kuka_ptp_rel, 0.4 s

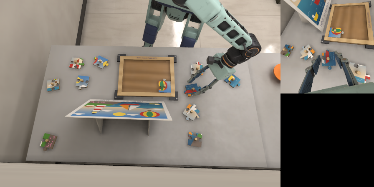R joints -6 65 57 112 -91 81 -22, 425 235 52, 39 -38 -84, -71 -71 -1, 56. Torso joints 390. Base. Camera 847 142 895, -32 -15 -94, -39 92 -1

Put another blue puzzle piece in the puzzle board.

PTP_REL {A1 -0.45, A2 2.14, A3 -0.93, A4 -0.65, A5 -1.80, A6 0.01, A7 0.87}
GRIP(24.3)
